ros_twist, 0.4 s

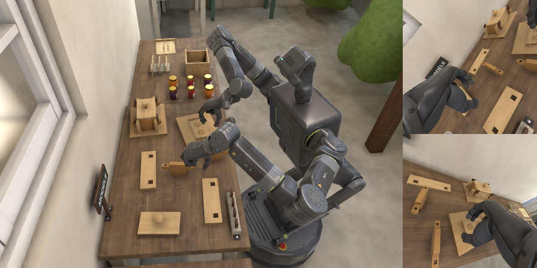R 405 -120 170, 10 3 -99, 73 -68 5, 37, tips 15 20 124, 23 72 125, 6 73 125, -10 40 66, -21 39 60. L 539 121 208, 0 0 -100, -73 68 0, 37, tips 15 -20 124, 24 -72 125, 6 -73 125, -10 -40 66, -22 -39 59. Base. Camera 744 803 1035, -22 -69 -69, -95 32 -1

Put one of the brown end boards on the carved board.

right_twist: {linear: {x: 0.002, y: 0.048, z: -0.056}, angular: {x: 0.07, y: -0.10, z: -0.76}}
right_gripper: {position: 0.034}
right_thumb: {thumb_x: 0.000, thumb_y: 0.003, thumb_z: 0.000}
right_index: {index_x: 0.000, index_y: 0.000, index_z: 0.000}
right_middle: {middle_x: 0.000, middle_y: -0.001, middle_z: 0.000}
right_ring: {ring_x: 0.000, ring_y: 0.000, ring_z: 0.001}
right_little: {little_x: -0.001, little_y: 0.001, little_z: 0.001}
left_twist: {linear: {x: 0.027, y: -0.091, z: -0.073}, angular: {x: 0.01, y: 0.01, z: -0.75}}
left_gripper: {position: 0.034}
left_thumb: {thumb_x: 0.000, thumb_y: -0.003, thumb_z: 0.000}
left_index: {index_x: 0.000, index_y: -0.005, index_z: 0.000}
left_middle: {middle_x: 0.000, middle_y: 0.001, middle_z: 0.000}
left_ring: {ring_x: 0.000, ring_y: 0.000, ring_z: 0.002}
left_little: {little_x: 0.002, little_y: 0.000, little_z: 0.000}
cmd_vel: {linear: {x: 0.000, y: 0.000}, angular: {z: 0.000}}
